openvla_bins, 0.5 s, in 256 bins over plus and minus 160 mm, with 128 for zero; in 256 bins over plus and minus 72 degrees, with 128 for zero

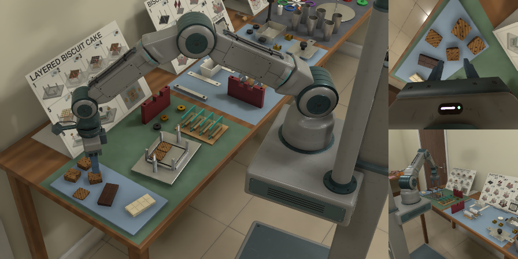R -297 99 1595, 0 77 64, -28 -62 74, 50. Base. Camera 1982, 1 -77 -64

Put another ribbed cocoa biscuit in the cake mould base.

125 137 134 128 129 129 116 128 128 128
